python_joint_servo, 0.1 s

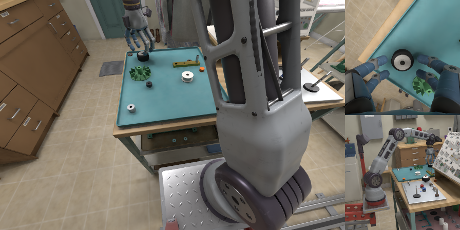R joints -22 33 74 0 74 157, 905 235 49, -1 0 -100, -71 -71 1, 60, tips 18 -38 139, 18 38 139, -18 38 138, -18 -38 139. Torso joints 156. Base. Camera 318 179 317, 57 -9 -81, -16 -99 0
arm.servo_j([-0.381, 0.576, 1.286, -0.002, 1.288, 2.735])
arm.gripper.move(0.060)
arm.move_thumb(0.018, -0.038, 0.139)
arm.move_index(0.018, 0.038, 0.139)
arm.move_middle(-0.018, 0.038, 0.138)
arm.move_ring(-0.018, -0.038, 0.139)
torso.move(0.156)
base.move(0.000, 0.000, 0.000)

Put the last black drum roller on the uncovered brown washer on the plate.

arm.servo_j([-0.380, 0.578, 1.295, -0.001, 1.275, 2.736])
arm.move_thumb(0.018, -0.039, 0.139)
arm.move_middle(-0.018, 0.038, 0.139)
